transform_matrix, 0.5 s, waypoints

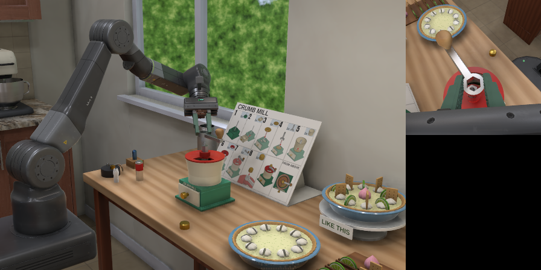R 587 -67 1103, -37 -62 -69, -86 51 1, 29. Base. Camera -329 -1253 1500, 59 76 -26, 79 -61 0
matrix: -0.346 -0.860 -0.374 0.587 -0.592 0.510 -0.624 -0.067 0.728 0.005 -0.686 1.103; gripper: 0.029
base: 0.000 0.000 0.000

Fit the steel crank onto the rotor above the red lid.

matrix: -0.346 -0.862 -0.370 0.592 -0.590 0.506 -0.629 -0.071 0.729 0.001 -0.684 1.076; gripper: 0.000
